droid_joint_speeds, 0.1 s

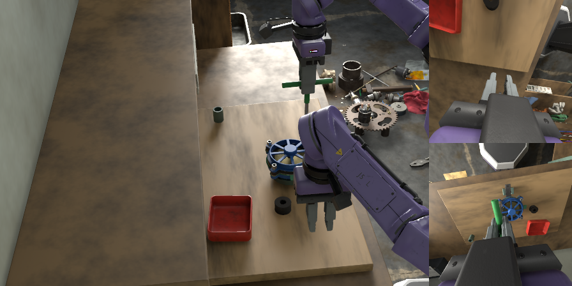R joints 124 43 88 109 -17 -122 -76, 410 -119 223, 2 5 -100, -11 99 5, 11. L joints 112 59 87 120 -31 -121 17, 415 201 131, 0 0 -100, -100 -6 0, 21. Torso joints 607. Base. Camera 538 1027 982, 6 -78 -62, -100 -1 -7

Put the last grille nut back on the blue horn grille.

[0.02, -0.04, -0.03, -0.01, 0.02, -0.03, 0.03, 1.00, 0.00, -0.01, 0.00, 0.00, 0.00, 0.00, 0.01, 0.78, 0.000, 0.000, 0.000, 0.00]
